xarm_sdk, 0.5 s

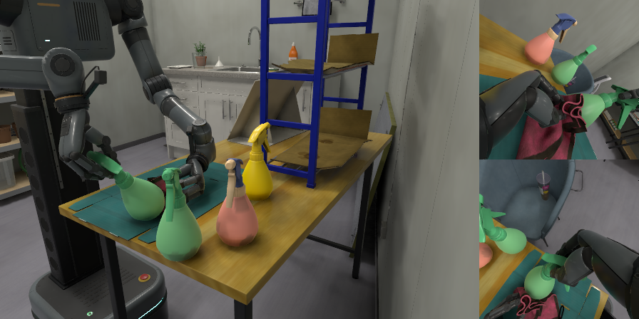R 514 -174 154, 20 55 -81, 17 -83 -53, 11, tips 18 28 123, 24 57 126, 6 54 124, -13 48 119. L 533 -34 56, -18 -96 -20, -97 15 17, 1, tips 13 -29 123, 23 -46 123, 6 -48 125, -12 -43 118. Base. Camera 1148 -534 413, -58 75 -34, 79 61 -1
right.set_servo_cartesian([514.2, -174.1, 154.3, -146.8, -15.3, 2.1])
right.set_gripper_position(96)
right.move_thumb(17.7, 28.5, 123.5)
right.move_index(24.4, 57.3, 125.9)
right.move_middle(5.6, 54.2, 124.1)
right.move_ring(-12.7, 47.8, 119.2)
left.set_servo_cartesian([532.6, -34.2, 56.3, 139.6, -75.2, -59.4])
left.set_gripper_position(13)
left.move_thumb(13.4, -28.7, 122.9)
left.move_index(23.4, -45.8, 123.3)
left.move_middle(5.6, -47.5, 124.5)
left.move_ring(-12.3, -43.2, 118.5)
base.move(0.0, 0.0, 0.0)

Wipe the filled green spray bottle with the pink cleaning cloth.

right.set_servo_cartesian([512.0, -171.7, 149.1, -146.6, -14.9, 2.4])
right.set_gripper_position(0)
right.move_thumb(21.1, 65.2, 106.7)
right.move_index(22.3, 34.6, 115.7)
right.move_middle(5.6, 47.4, 120.9)
right.move_ring(-12.7, 43.7, 117.2)
left.set_servo_cartesian([534.0, -36.5, 58.7, 141.0, -75.4, -61.0])
left.set_gripper_position(0)
left.move_thumb(20.4, -63.6, 108.0)
left.move_index(21.4, -27.1, 113.4)
left.move_middle(5.6, -37.4, 119.1)
base.move(-0.1, 0.0, 0.0)
